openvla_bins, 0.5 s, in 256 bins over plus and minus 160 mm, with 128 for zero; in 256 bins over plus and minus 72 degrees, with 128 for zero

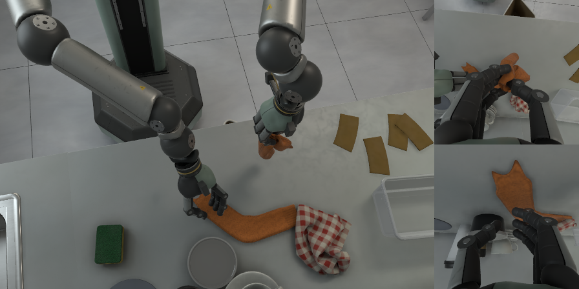R -21 170 925, 28 76 59, 82 -51 26, 18, tips 0 -18 144, 23 18 147, 0 18 147, -23 18 147. L 130 -29 855, -8 36 93, 97 -18 15, 0, tips 0 6 143, 23 -2 144, 0 -12 147, -23 -2 144. Base. Camera 1786, 7 -36 -93

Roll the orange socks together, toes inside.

126 128 128 128 128 128 39 128 128 128 128 128 128 128 128 128 128 128 128 127 127 129 128 128 128 0 128 128 128 128 128 128 128 128 128 128 128 128 128 128 128
